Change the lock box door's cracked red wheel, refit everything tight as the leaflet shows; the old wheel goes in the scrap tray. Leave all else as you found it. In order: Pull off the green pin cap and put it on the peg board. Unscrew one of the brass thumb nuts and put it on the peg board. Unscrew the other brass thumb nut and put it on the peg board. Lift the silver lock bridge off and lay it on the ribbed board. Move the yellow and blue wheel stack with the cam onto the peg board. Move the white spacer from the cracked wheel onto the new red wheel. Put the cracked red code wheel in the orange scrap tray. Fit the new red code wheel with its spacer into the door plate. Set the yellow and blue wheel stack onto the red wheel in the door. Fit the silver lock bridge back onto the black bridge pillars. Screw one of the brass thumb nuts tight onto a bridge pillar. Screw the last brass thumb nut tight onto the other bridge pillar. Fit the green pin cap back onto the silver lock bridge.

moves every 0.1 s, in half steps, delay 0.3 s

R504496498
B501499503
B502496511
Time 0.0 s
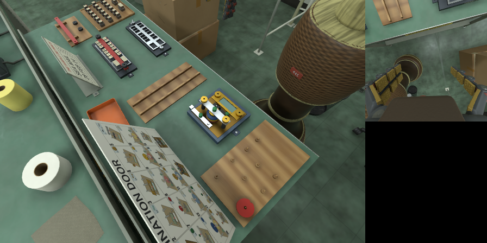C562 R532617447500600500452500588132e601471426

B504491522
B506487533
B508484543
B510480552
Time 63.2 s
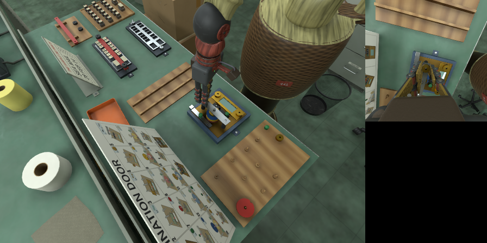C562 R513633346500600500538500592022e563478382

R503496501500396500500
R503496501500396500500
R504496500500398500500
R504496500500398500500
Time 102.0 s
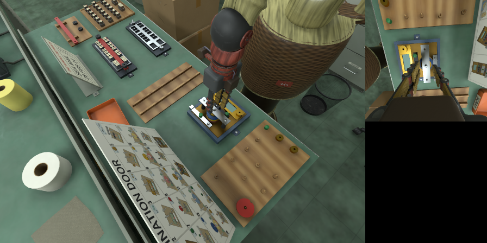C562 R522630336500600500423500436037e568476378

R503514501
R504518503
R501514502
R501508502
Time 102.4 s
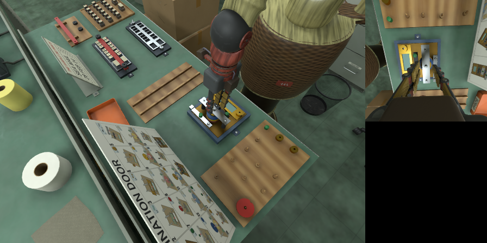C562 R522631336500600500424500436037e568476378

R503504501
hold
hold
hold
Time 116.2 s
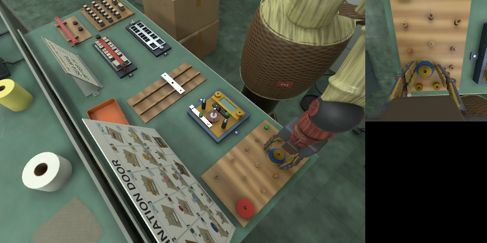C562 R571648298500600500436499577060e589488350

R474438523500508500500
R452440538500510500500
R434452554502512499500
R424464560502512499500
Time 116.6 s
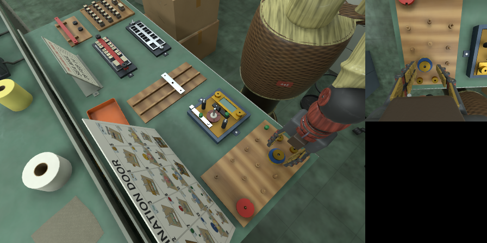C562 R571639299499600500437499577060e590483355

R421474564502512499500
R420478562501512502500
R419482565501512502500
R420486567501512502500
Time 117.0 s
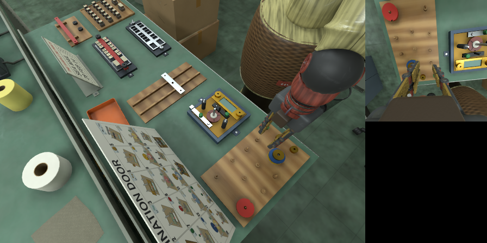C562 R558629309500600500443500582033e586476366

R420492567501512502500
R419500565503512501500
R422510561503512501500
R440534549501512502500
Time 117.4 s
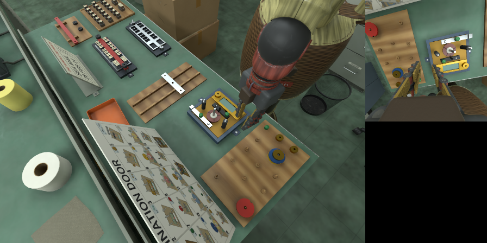C562 R538625324500600499452501588033e577473376

R463556532501510502500
R484556516502508504500
R496542505
R504524503
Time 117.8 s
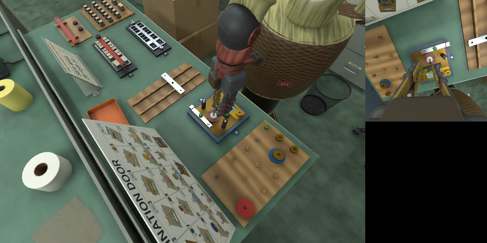C562 R523630335501600500460501592033e567477377

R504510503
R504502503500500500500
hold
hold
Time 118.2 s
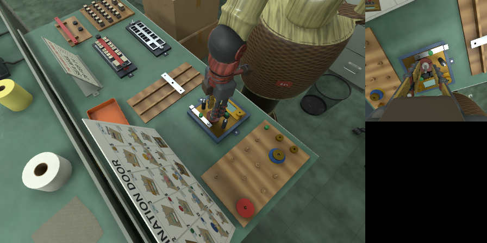C562 R522638336500600501462499593033e564481375

hold
hold
hold
R504496500
hold
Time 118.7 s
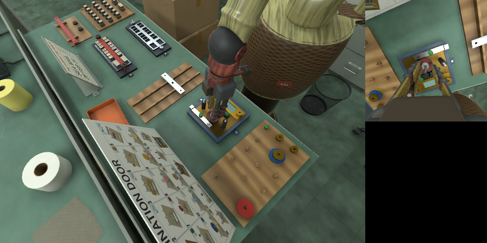C562 R522639336500600501462499593033e564481374

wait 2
R504504503
R504514503
R504518503
R503514501
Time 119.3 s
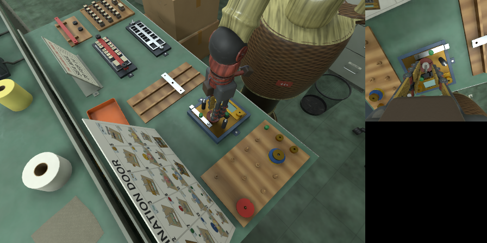C562 R522639336500600501462499593033e564481374

R503506501
R503500501498500501467
R503500501
hold
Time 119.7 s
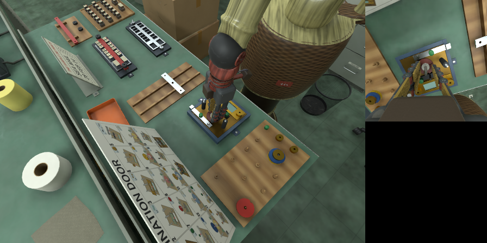C562 R522643336500600501462499593033e562484373

hold
Re484500484
hold
hold
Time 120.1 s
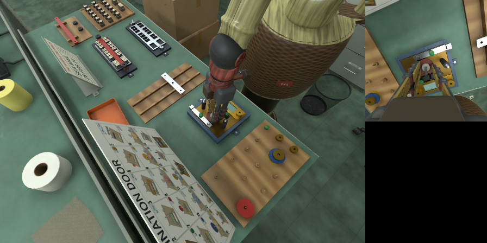C562 R522643336500600500462500593033e562484372

hold
hold
R502482504
R504464503
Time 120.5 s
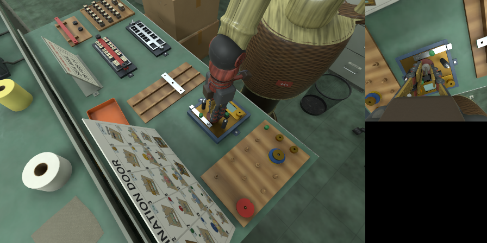C562 R522643336500600500462500593022e561483372

R503446501
R504440503
R503438501
R503440496
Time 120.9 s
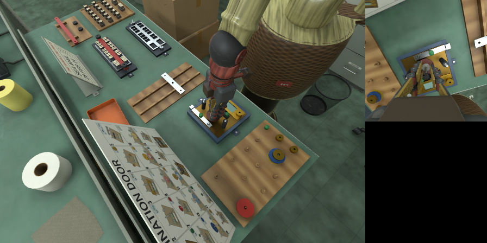C562 R522639336500600500463500593021e565479375

R507450476502496499500
R514462451502494499500
R520480425500492500500
R523494410500490500500
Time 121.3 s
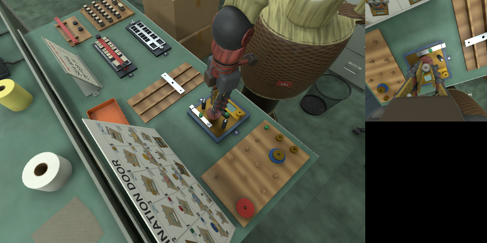C562 R523626335500600500462500593021e570473379

R523504405500488500500
R523508405497488499500
R524510407497490499500
R525510409497490499500
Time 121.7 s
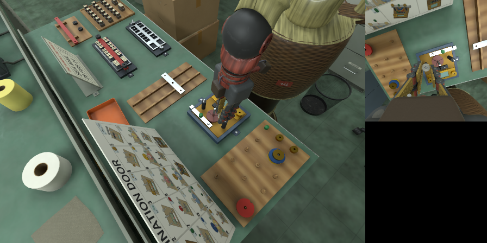C562 R527623318500600502456498590021e572476369

R524510407497488499500
R524510407497488499500
R523512405496490502500
R522516408498490501500
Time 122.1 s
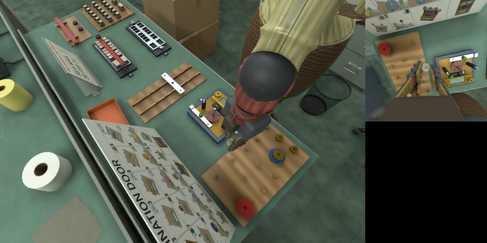C562 R532626297500600502449499586021e573483357

R523522410497490499500
R522528411497490499500
R519538423498490501500
R516544437498490501500
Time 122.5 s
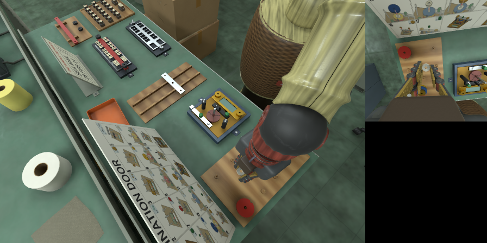C562 R536629279500600502443498582021e574490348

R511542462
R503534485
R500518500
R499506503
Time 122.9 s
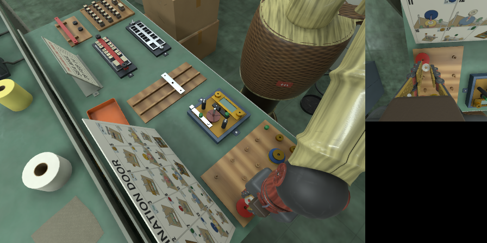C562 R541639260500600502436498577021e575504334

hold
hold
hold
hold
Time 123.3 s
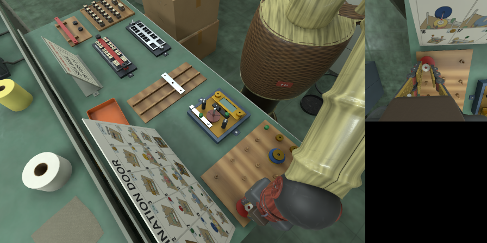C562 R541643259500600501436499577021e574506333

hold
R499496503
R497498504
hold
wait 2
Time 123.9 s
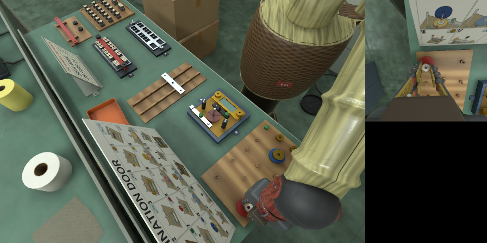C562 R541643259500600501436499577021e574506333

R499500503
R496506502
R496508502
R499506503
R499502503
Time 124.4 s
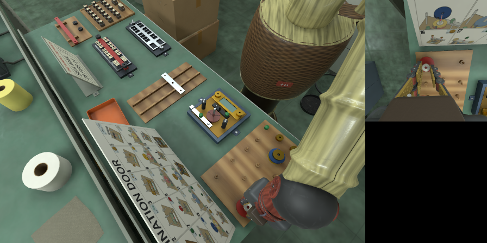C562 R541644259500600501436499577021e574507333

R502500504498498501511
R501500502
R501500502500500500500
hold
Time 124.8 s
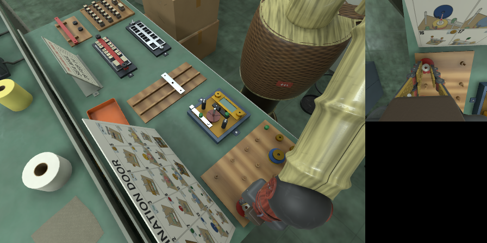C562 R540646259500600501436499577021e573508332

hold
hold
hold
hold
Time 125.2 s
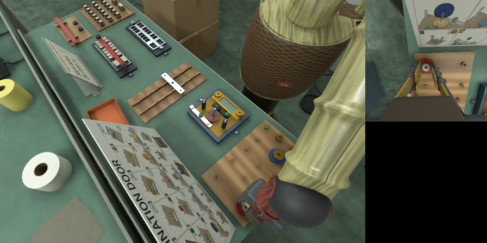C562 R540646259499600501436499577033e573509332

hold
R501480502
R500460504500500500523
R496442518
R494436540
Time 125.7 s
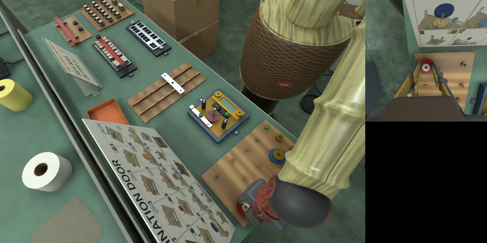C562 R540646259499600501436499577032e573508332

R488440566
R482452588
R477466599
R476476602
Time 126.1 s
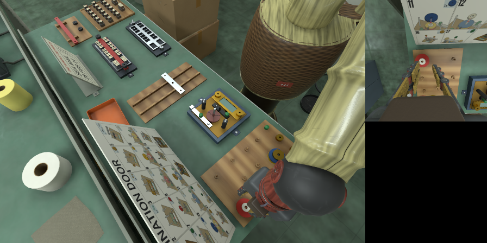C562 R538633266499600500436499577045e574497341

R477482604
R477484604
R478486606
R480486605
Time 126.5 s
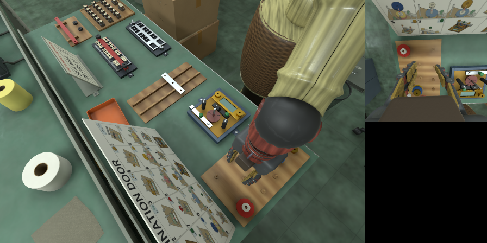C562 R533628288500600500436500577055e573486354

R480488605
R478492606
R478498606
R480506600
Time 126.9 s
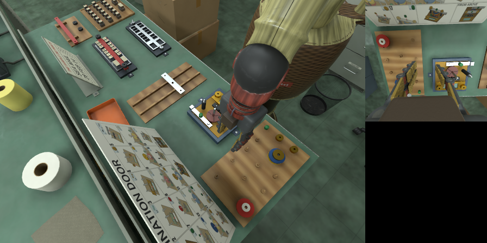C562 R528625308500600500436500577055e572480364

R483530582
R487550560
R494554531
R499542510
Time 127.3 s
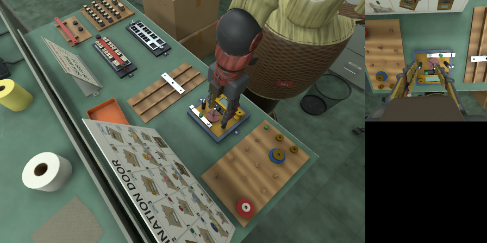C562 R523626330500600500436500577055e570475376

R501524502
R504510503
hold
hold
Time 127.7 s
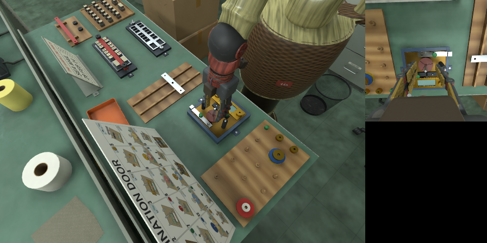C562 R521637336500600501436500576055e564480375

hold
hold
hold
hold
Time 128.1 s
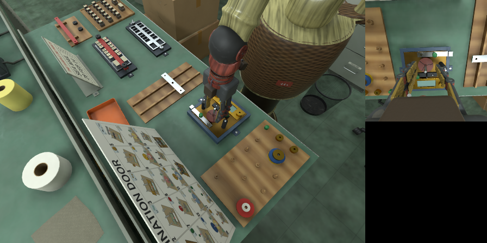C562 R522638336500600501436499577055e564481374

R504496500
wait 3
R504512503
R504526503
R504526503
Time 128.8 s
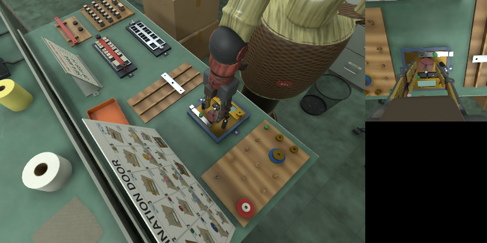C562 R522638336500600501436499577055e564481374

R501516502
R503508501
R504502503498500501460
R503498501498500501460
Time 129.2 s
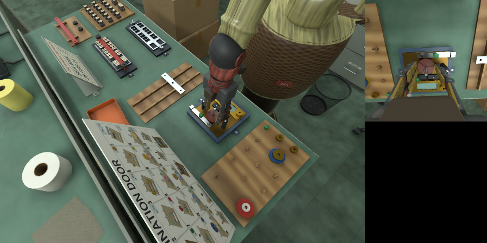C562 R522643336500600501436499577055e562484372

R501498502500500500460
hold
hold
R503498501500500500460
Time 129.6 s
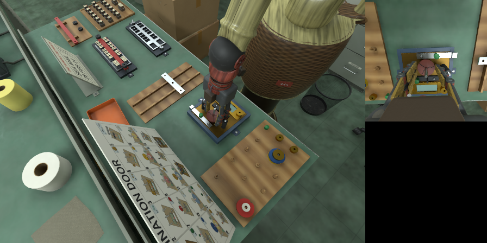C562 R522644336500600500436500576055e561485371

R504498503500500500490
R504498503500500500490
R503498501500500500490
hold
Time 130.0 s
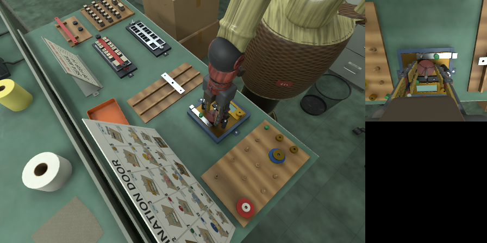C562 R522645336500600501436499577050e561485371

Re491496491
hold
hold
R503480501
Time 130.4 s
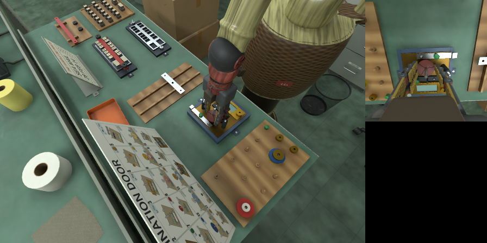C562 R522645336500600501436499577049e561485371

R503460501
R504444503
R504436503
R503434501
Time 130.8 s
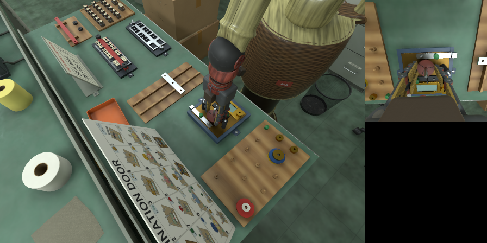C562 R522644336500600501436499577049e561484371

R499438503
R475448513500502500500
R448458526
R423476538500504500500
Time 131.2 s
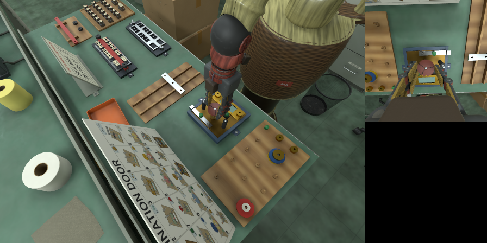C562 R522629336500600501436499576049e568475378

R405490543500504500500
R401500548500504500500
R401504548501504502500
R400506543
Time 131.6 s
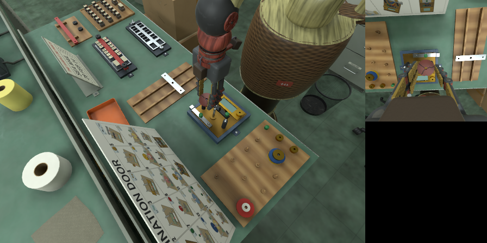C562 R512622340500600500437500578049e565473382

R401506536502504504500
R398508526
R394508515499504503500
R392510502499504503500
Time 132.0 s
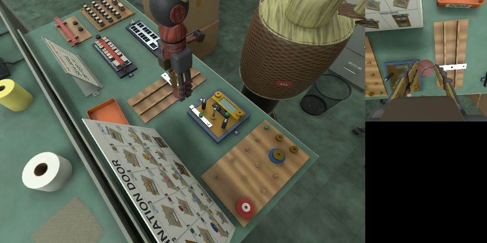C562 R486624351501600500439500579049e549481386

R393510492
R397510479501502502500
R399508466499504503500
R403512460499504503500
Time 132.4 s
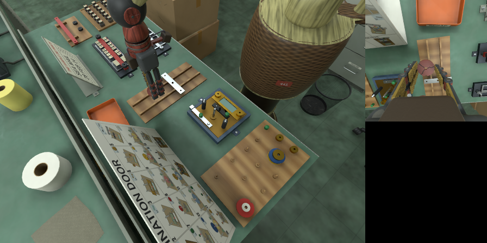C562 R462627353501600500442500581049e535493385

R405516456499504503500
R412528457499504503500
R424536462
R453540476
